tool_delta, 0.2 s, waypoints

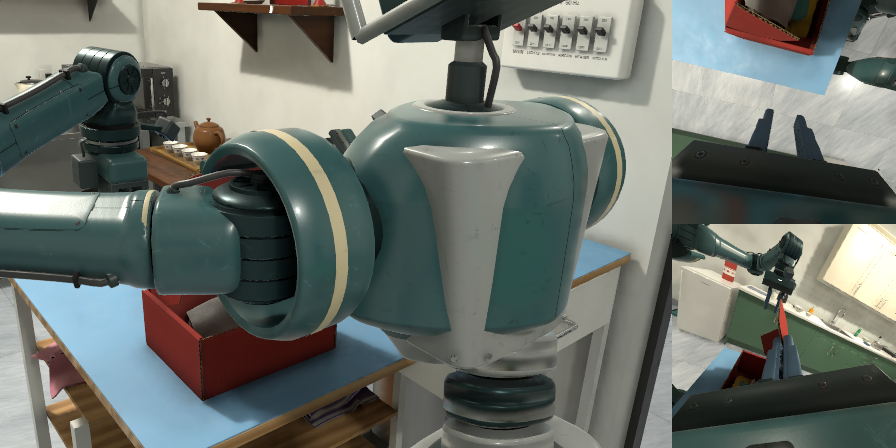R -43 256 994, -78 -1 -62, -48 -62 61, 2. L -278 295 758, -5 100 5, 62 7 -78, 30. Base. Camera 570, 1 33 94, 100 -3 0

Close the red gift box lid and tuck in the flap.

R499490500500500487498 L500500500 B500500500
